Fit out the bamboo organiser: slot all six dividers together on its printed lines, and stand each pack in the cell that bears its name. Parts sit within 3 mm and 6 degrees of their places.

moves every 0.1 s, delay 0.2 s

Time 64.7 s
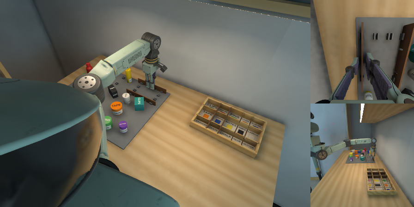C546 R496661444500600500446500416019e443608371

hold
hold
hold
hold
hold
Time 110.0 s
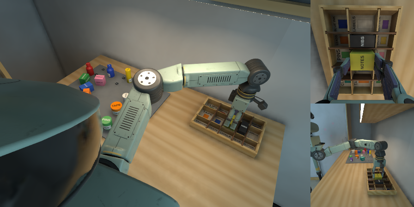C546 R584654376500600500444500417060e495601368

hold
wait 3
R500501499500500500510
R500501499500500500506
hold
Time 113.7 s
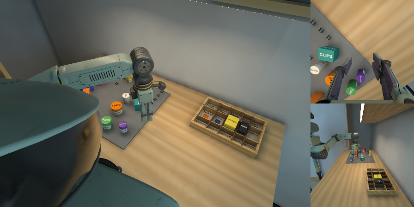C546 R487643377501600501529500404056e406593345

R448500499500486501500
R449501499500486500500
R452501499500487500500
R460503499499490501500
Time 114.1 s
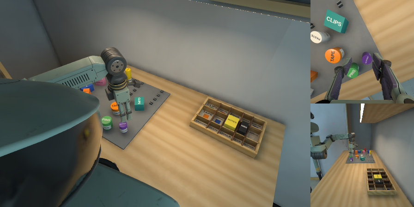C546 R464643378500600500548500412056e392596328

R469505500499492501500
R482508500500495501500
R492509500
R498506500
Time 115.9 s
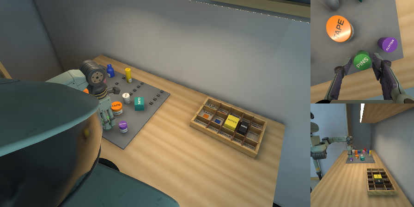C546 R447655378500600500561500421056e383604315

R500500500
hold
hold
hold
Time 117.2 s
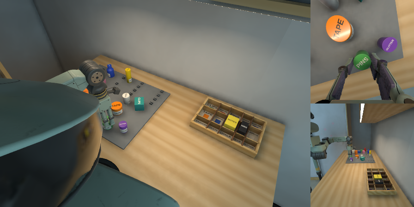C546 R447655378500600500561500421044e383604315

R505458501
R517460502500499500500
R531469504
R544482506500499500500
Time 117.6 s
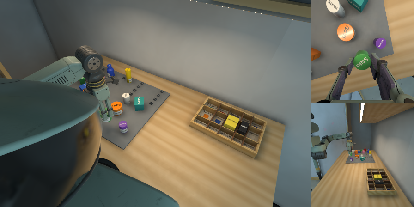C546 R449640378500600500561500421044e385599315

R552492506500499500500
R555499506500498500500
R555502506
R553502506500499499500e529497539
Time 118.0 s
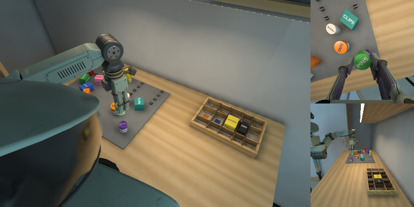C546 R468633380500600500563500422044e394590327

R555502506500498499500e532505543
R554502507e536502539
R554502506501499500500
R554501506501499500500e541501533
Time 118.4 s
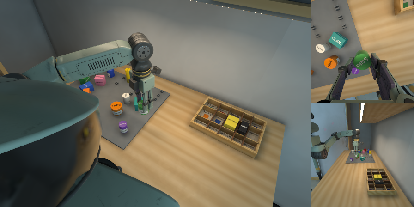C546 R491634382500600499565500424044e408587344

R554502506501498499500e542510534
R554503507e545507530
R553502506500499499500
R554501506500499499500
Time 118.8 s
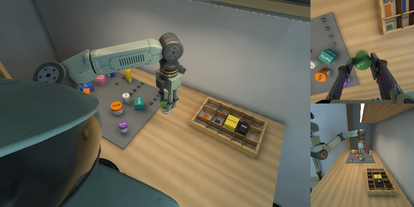C546 R515635384500600500566500425044e427588358

R554502507501498500500
R554502507
R553502506501499499500
R554502506501499499500
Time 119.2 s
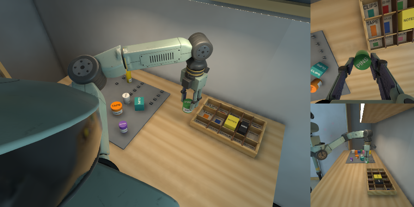C546 R538636385499600499568500427044e448587366

R555502507501498499500
R555502507
R553502507501499499500
R553502507501499499500
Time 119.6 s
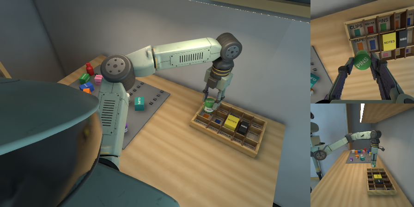C546 R562636387499600499570500428044e472588368

R553502507501498500500
R547504506
R538506506
R524508505
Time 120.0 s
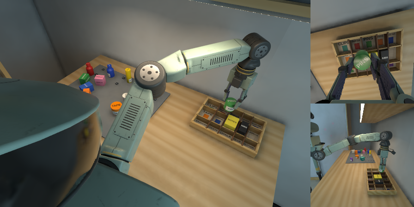C546 R584637389499600499571500430044e497591364

R511509503
R502506502
R500502501
hold
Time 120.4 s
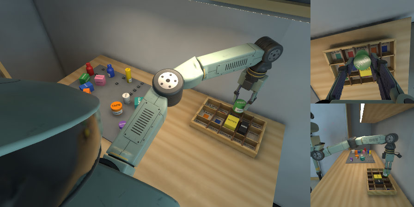C546 R593641390499600500571500430044e510595359

hold
hold
R499507500500499499500
R499514500
R500518500
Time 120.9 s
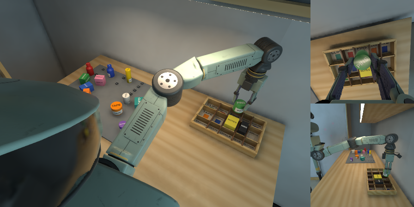C546 R593641390500600500571500430044e510595360

R500518500
R500518500
R500516500
R500515500
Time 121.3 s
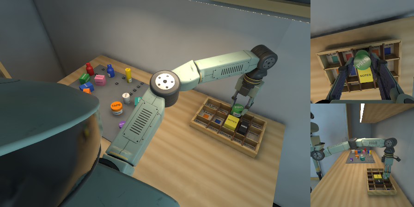C546 R593649390500600500572500430044e508598362

R500512500
R500507500
R500504500
hold
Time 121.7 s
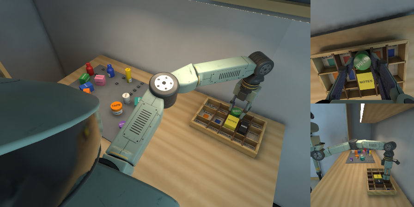C546 R593655390500600500572500430044e507601363

hold
hold
R500501500500500500510
R500501500500500500507
hold
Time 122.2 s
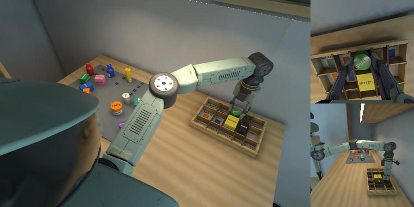C546 R593655390500600500572500430044e507601363

hold
hold
hold
R499489500
R497478500
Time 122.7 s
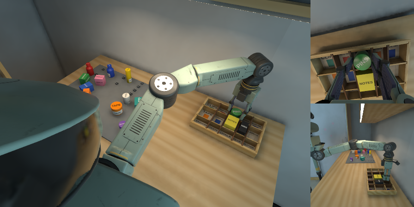C546 R593656390500600500572500430051e507602363

R486470501500502500500
R473469503500504500520
R458478505500505500500
R448488506500506500500
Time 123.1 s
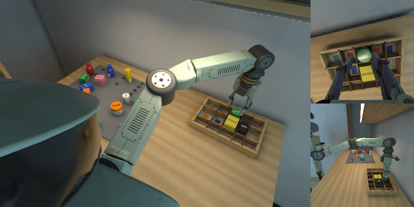C546 R589646390500600500570500429051e505598363

R444496507499507501500
R444499506499507501500
R443501506499507501500
R444500506499507500500
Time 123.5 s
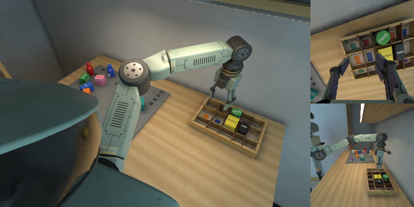C546 R568641393500600500564500423071e484592368

R442500506499507500500
R444501506499507501500
R444501506499507501500
R443501506499507501500
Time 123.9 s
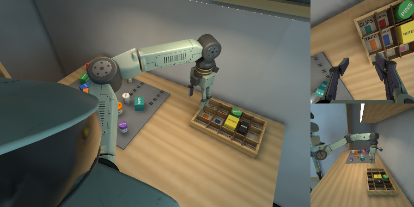C546 R544641397501600500555500417071e460591370

R443500506500507500500
R444501506500507500500
R444501506499507501500
R443501506499507501500
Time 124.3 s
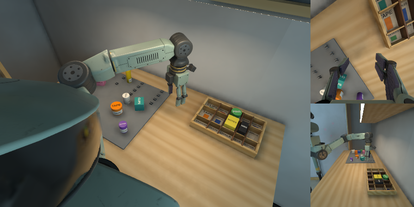C546 R520641400501600501546500411071e439592366

R444500506500507500500
R444500506500507501500
R443500506499507501500
R445500506499506501500
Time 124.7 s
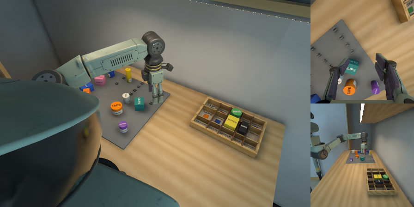C546 R496642403501600500537500407071e421595358

R444501507500506500500
R445500506500507500500
R443500506500507501500
R444500506500507501500e481496475
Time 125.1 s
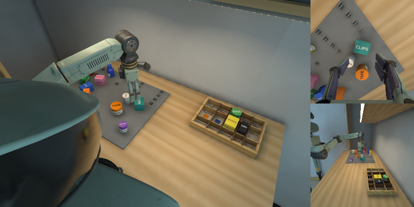C546 R472642407501600500527500404071e407598349

R444501506500507501500e483494475
R443500506500507500500
R444500506500506500500
R443500506500506501500
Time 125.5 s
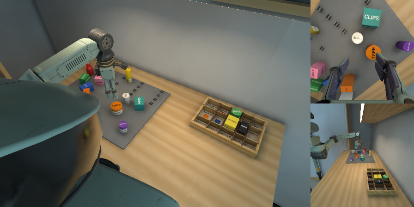C546 R448642410500600500517500401071e398598338

R444500506500507501500
R444501506500507500500
R444501506500507501500
R444500506500507501500
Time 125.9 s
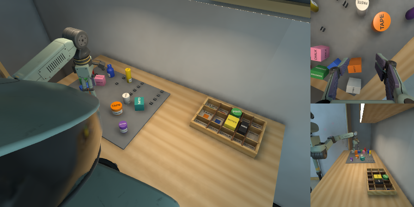C546 R424642413501600500507500400071e393601332

R445500506500507501500
R446501506501506501500
R453506506501505501500
R462510505500505501500
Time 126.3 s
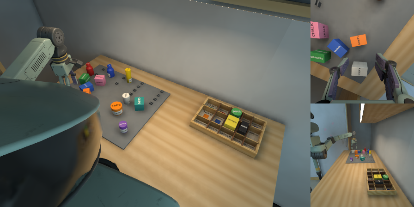C546 R400642416501600499497499400071e391602330

R477513503
R492512502
R498508501501500501500
hold
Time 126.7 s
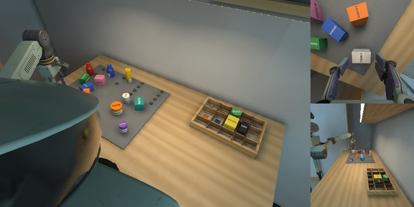C546 R386646418500600499491499400071e391604331

hold
hold
hold
R500510501
R500519501500501499500
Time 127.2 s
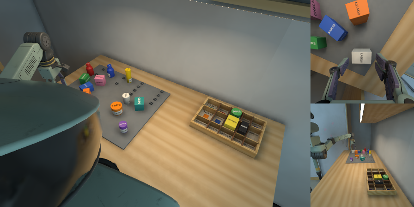C546 R386648419500600500491500400071e390605330

R500521501
R500515500500500500500
R500508500
hold
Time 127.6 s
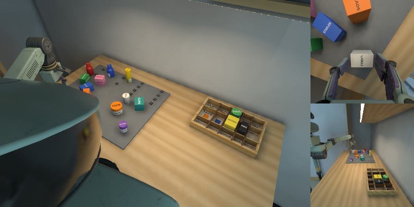C546 R386654419501600500490500400071e390609330

hold
R500500500500500500480
hold
hold
